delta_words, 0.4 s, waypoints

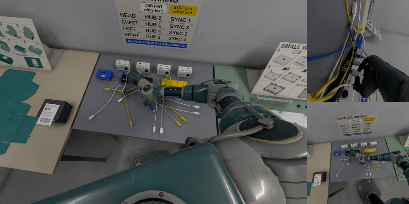R -103 687 501, 9 47 88, -99 -6 13, 5, tips 16 33 106, 18 60 109, 6 45 62, -10 43 56, -22 42 51. Base. Head -18 65. Camera 741, 0 91 41, 100 0 0

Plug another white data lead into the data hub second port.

R right 2 down 8 near 1 tipaway 0 close 5t503515493i503483491m500500500r500500500l501499501 B500500500
